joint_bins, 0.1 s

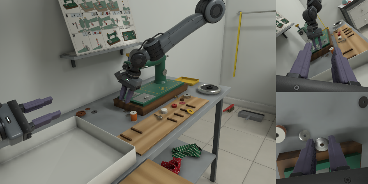R joints -8 21 -54 89 6 -47 133, 277 -52 85, 32 19 -93, 93 14 35, 25. L joints 2 51 -85 50 62 93 -156, 153 328 225, 1 -100 0, -72 -1 -69, 38. Torso joints 689. Base. Camera -373 507 449, 66 -66 -36, -73 -68 -7

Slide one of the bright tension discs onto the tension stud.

121 136 128 134 134 144 129 56 128 128 128 128 128 128 128 103 128 128 128 128
